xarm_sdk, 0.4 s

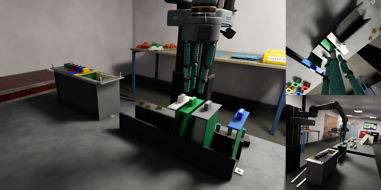R 551 271 232, 0 -1 -100, 0 -100 1, 32. Base. Camera 1069 476 408, -74 -57 -36, -62 79 2
arm.set_servo_cartesian([551.5, 271.4, 231.6, 179.6, 0.2, -0.2])
arm.set_gripper_position(209)
base.move(0.0, 0.0, 0.0)

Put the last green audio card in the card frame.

arm.set_servo_cartesian([549.4, 270.9, 206.1, 179.6, 0.1, -0.2])
